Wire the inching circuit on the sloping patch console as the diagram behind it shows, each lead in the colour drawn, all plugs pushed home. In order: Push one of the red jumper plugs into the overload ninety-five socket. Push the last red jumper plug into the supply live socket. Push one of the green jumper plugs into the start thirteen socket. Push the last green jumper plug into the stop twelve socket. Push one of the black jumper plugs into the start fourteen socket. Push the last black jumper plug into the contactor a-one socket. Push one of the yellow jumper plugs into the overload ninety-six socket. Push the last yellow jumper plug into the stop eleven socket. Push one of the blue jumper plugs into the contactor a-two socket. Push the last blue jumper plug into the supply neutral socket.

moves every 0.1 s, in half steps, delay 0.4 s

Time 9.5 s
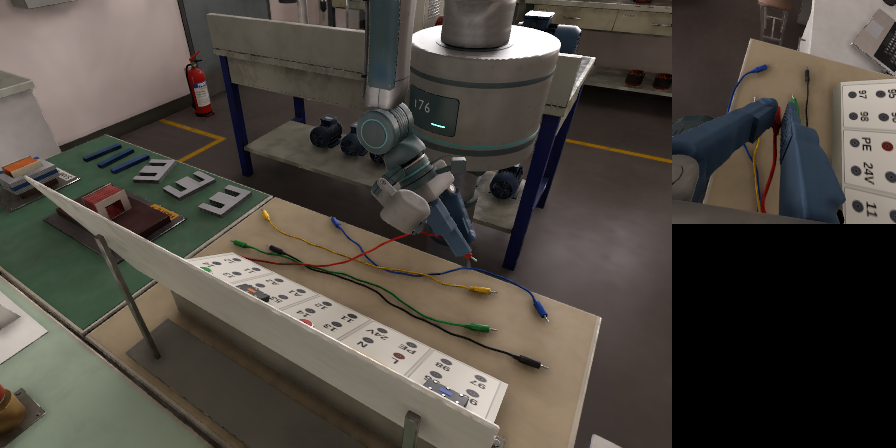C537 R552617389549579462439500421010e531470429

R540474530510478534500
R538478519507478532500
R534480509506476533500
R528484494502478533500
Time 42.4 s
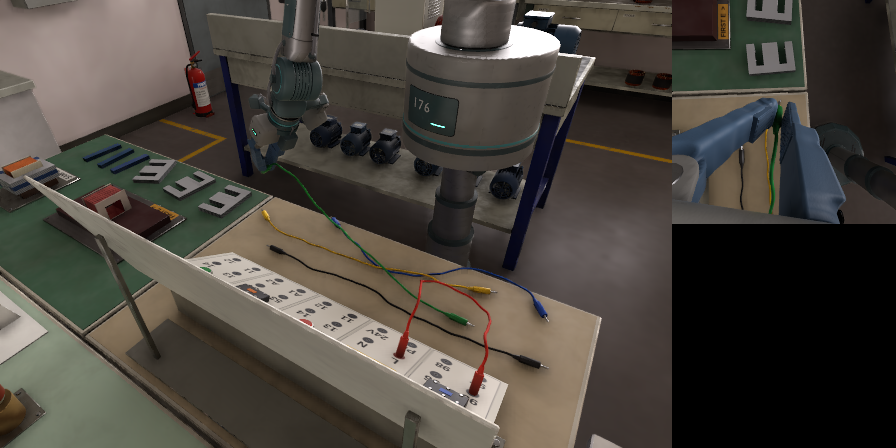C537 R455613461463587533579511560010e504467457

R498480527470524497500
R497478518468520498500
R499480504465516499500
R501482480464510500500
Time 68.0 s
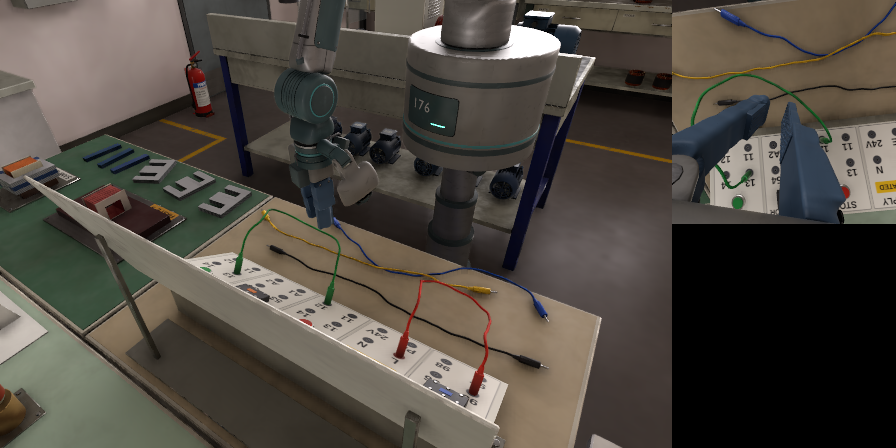C537 R489619410505600504557500418019e515470441

R488502519517464501500
R488502517517466502500
R489500518518466501500
R488500518519466499500
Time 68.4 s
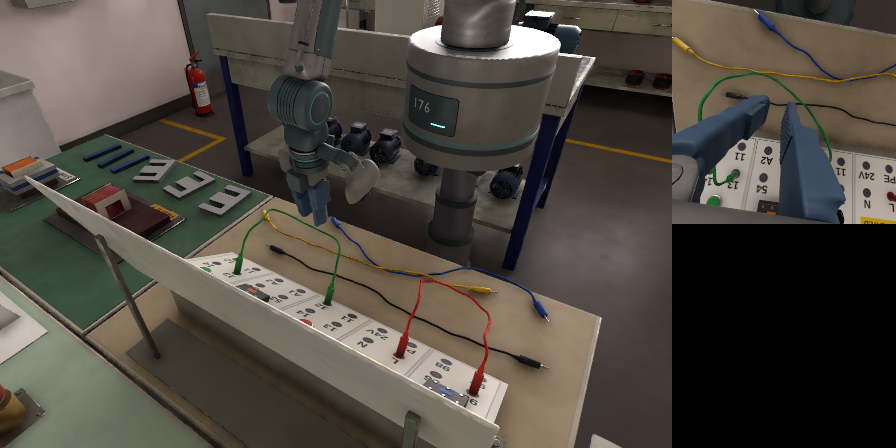C537 R486619414504599516577507437019e515473439

R488502519521466499500
R487504518521466500500
R487502515521466502500
R487502516522468500500
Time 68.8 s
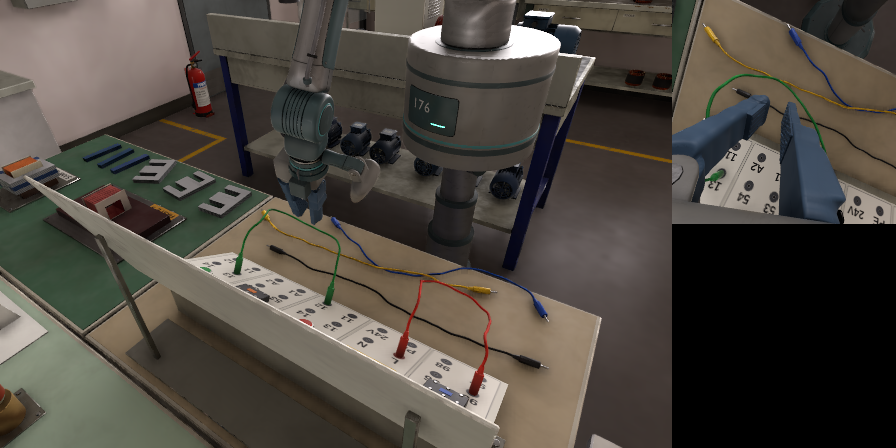C537 R483620417498596529591514460019e516476436

R486502515522468501500
R486504516523468502500
R487504515523468501500
R486502515522470500500
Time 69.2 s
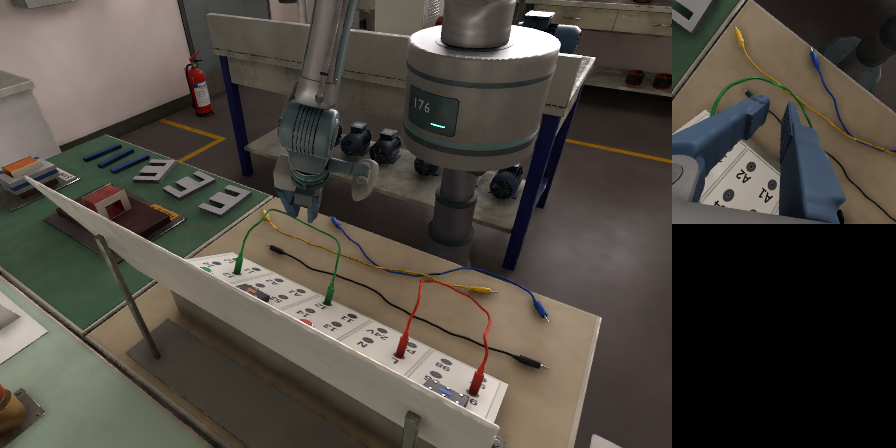C537 R480621421489590542597518486019e517481432

R486502514524470501500
R485504513526468502500
R486506512526468501500
R488504512526470503500
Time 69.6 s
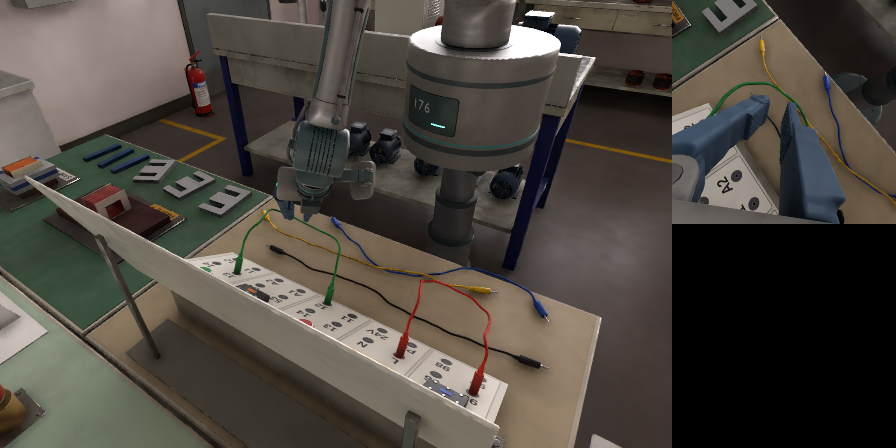C537 R477623423478583552598518512019e519486428

R485504513526472502500
R484506510526472502500
R486508509526470502500
R487510509527470502500
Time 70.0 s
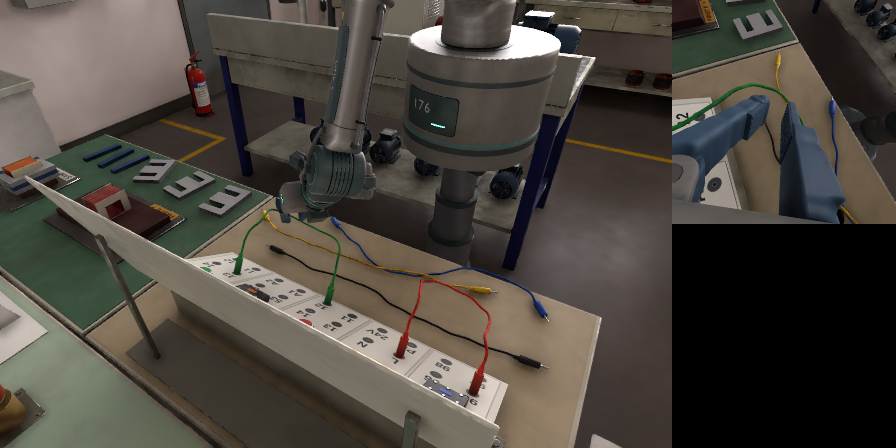C537 R474624426465572560592514537019e521493424

R485510509527472503500
R483512506526472503500
R483514505528472504500
R483518501528472505500
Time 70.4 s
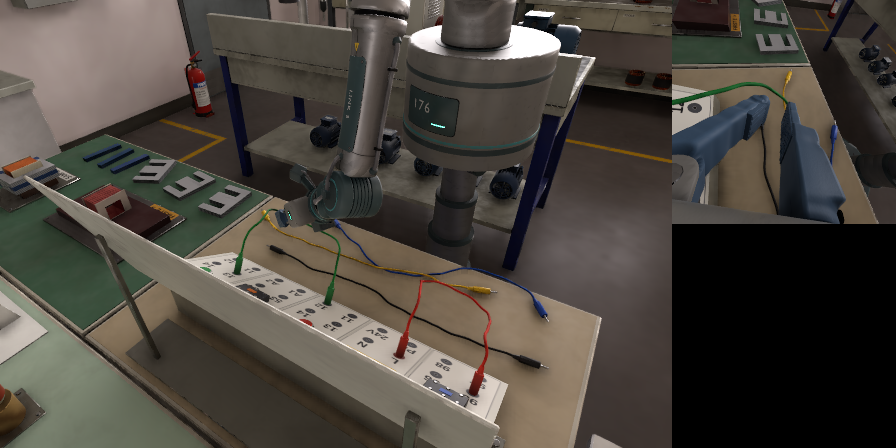C537 R471626427449558564580504560019e524503420

R483524496526472504500
R484530494520478504500
R485530493513484506500
R489522494506490505500
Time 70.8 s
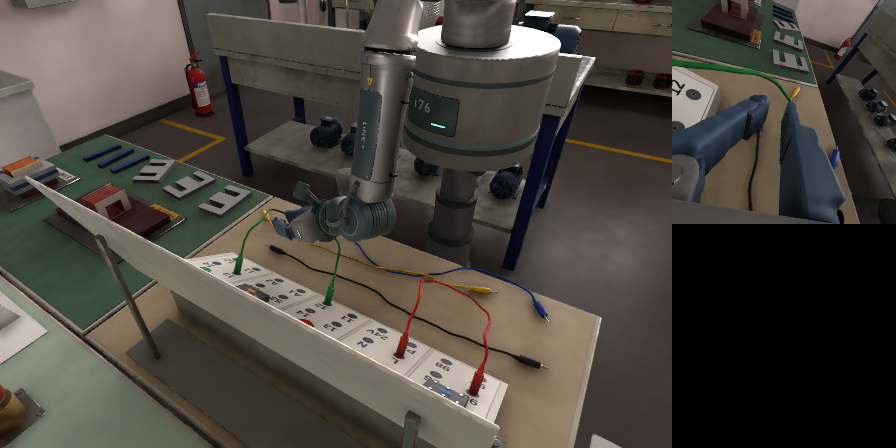C537 R467629428437545563568494573019e526510418

R495512497
R499504498
hold
hold
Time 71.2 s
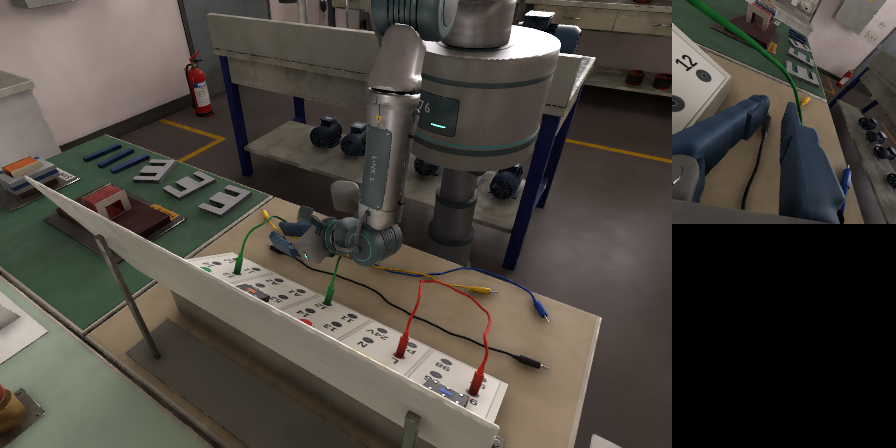C537 R464636426427534559558486581019e527523417

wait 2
R491508508
R486520515498500501500
R482532517
R485532513496500501500
